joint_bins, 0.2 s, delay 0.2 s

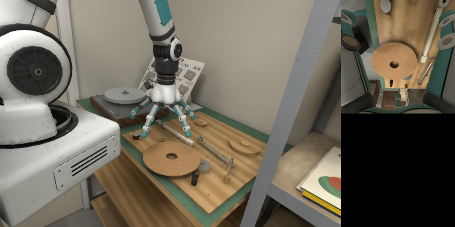R joints 6 16 132 -3 32 69, 442 -44 115, 0 -3 -100, 32 -95 3, 158, tips 0 -114 129, 109 -35 131, 68 93 131, -67 92 132, -109 -36 131. Torso joints 755. Base. Camera -91 -349 436, 81 43 -41, 50 -86 8

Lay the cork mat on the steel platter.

140 133 133 124 116 114 255 128 128 128 128 128 128 128 128 128 128 128 128 128 128 128 128 128 128 128
